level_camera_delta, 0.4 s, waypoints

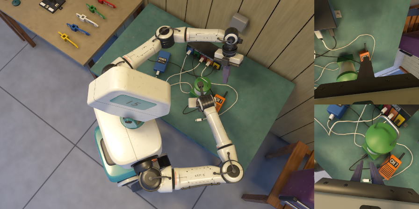R 184 1240 448, -1 94 34, 100 0 2, 26. L 327 1170 545, 7 90 -43, 81 -31 -51, 0. Base. Camera 2095, -2 94 33, 100 3 0

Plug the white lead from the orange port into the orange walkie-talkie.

R509498481500447500500 L500501500500500500500 B500500500
